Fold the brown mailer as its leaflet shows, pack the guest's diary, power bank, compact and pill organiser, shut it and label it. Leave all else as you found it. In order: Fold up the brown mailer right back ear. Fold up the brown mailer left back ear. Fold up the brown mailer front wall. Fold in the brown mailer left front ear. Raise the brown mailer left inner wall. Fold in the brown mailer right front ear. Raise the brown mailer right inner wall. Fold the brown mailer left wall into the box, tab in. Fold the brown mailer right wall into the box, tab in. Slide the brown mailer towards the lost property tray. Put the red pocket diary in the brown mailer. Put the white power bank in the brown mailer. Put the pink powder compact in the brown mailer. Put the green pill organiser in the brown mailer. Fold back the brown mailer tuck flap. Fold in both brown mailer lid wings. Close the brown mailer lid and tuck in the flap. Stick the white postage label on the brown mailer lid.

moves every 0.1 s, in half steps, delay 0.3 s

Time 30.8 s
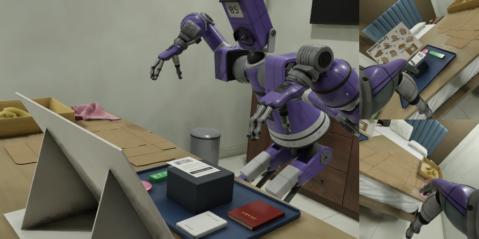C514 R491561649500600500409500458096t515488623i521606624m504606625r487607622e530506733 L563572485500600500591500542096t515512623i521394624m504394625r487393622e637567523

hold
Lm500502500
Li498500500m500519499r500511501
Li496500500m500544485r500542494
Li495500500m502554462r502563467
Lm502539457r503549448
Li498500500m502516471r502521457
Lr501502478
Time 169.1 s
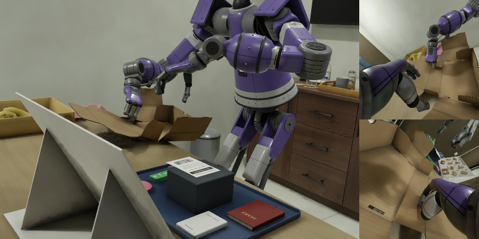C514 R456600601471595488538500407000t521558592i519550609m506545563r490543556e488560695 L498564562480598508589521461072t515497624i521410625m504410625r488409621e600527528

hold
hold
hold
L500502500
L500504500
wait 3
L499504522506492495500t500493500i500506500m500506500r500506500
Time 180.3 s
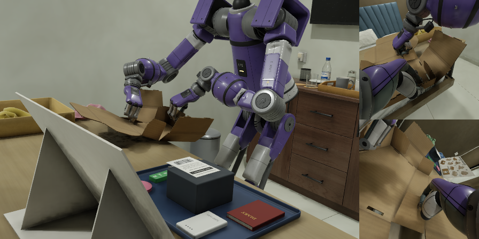C514 R457600602471595488538500407000t522558591i519549609m507545563r490543556e488560695 L502599627484593534591501541000t515461623i523448625m505447624r487447622e580570564

R494476505t495467515i497521499m500499508r500498507 L504498503
R488462512t496471509i498515496m500500506r500499505 L504494503
R486452518t498491503i500501498 L500492500i497520490m500507497
R481442525t500500501i500498500 L499492498
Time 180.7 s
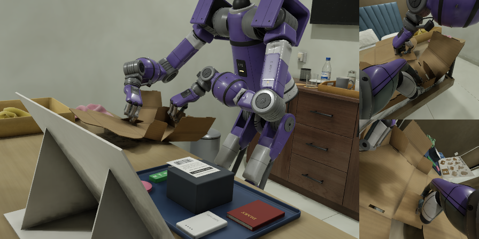C514 R456599602471595488538500407000t519540602i518563610m507543570r490540562e488560696 L502598627484593534591500541000t516461623i523448625m505448624r487449621e580570564

R480440527t501502500i500499501 L499494498
R479458512501502497500t501502499i500499500 L493496490500498500500
R480478494502502495500t501507497i501493497m500500498r500500498 L485498478500496500500e494490487
R478492477503502492500t500501500i500499500m500500501r501500500 L480502467500494500500
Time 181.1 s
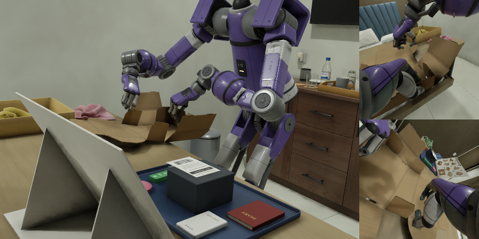C514 R453588606471595488538500407017t516525607i517568607m507544574r490540566e484556698 L502597627485593534591500541000t516461623i520448625m504448624r487449621e580570564

R473494471504500494500t501505498i501494498m500500499r500500499 L475502461500492500500
R470494463502498495500t500499501i500502502m500500501r500500501 L473500457500492500500
R470492459502498495500 L472498454500492500500t502473486i500521489m500507496r501505498
R470494450502496495500 L471500452499492498500
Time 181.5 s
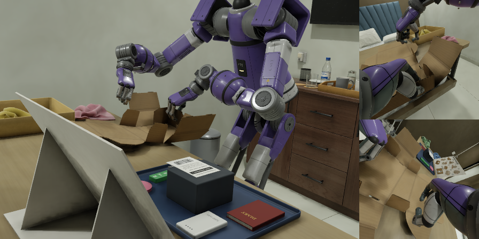C514 R449584604474596490537500407011t517528606i518565607m507544574r490540565e481553696 L499597623483593534590500544000t516460623i520448625m504448625r487450621e579568562

R472498445502494495500 L469502453500492500500e491484480
R471500452502496495500t500499500 L468500460
R471500465502498495500 L470502470
R471498476503498496500 L472500478
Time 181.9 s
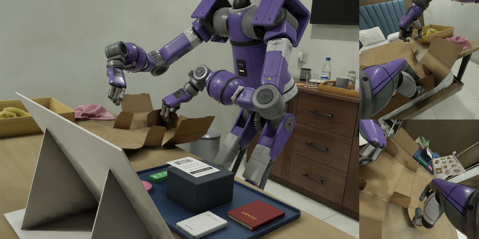C514 R443583595479597491539500408012t517528606i518566608m507544574r490540566e477551684 L493597613482593533587500549000t515460623i520447625m504448624r487450621e579566559

R477498484503498496500 L477500484
R487498491 L487502491
L495502498
R500500500500500500500 L500502500499498498500
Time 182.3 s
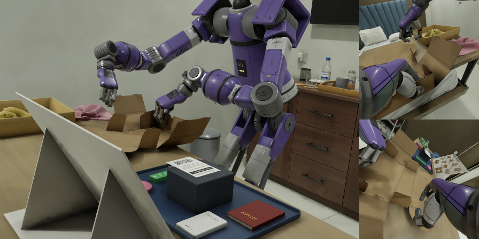C514 R437583588483598492541500409013t517527606i518567608m507544574r490540566e474547672 L487596607481593533587500550000t516460623i520447625m503448624r488451621e576564556

Lt501474487i499522488
hold
hold
hold
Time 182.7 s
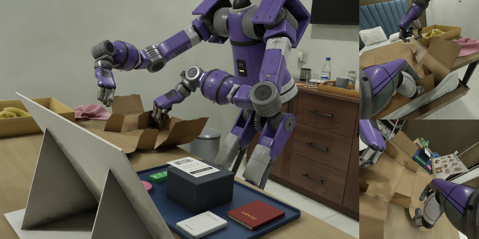C514 R436582588484598493541500409013t517527606i518567608m507544574r490540566e474545670 L486596606481593532586500551000t516460623i520447625m503448624r488451621e575563556

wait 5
R509516482499494498500 L491502495t502468483i497526486m501508495r501505497
R515528466499488498500 L484502490t502467482i497527485m501509495
R513524472 L480502485t502466481
R504512489t500502500i500498500 L482502484
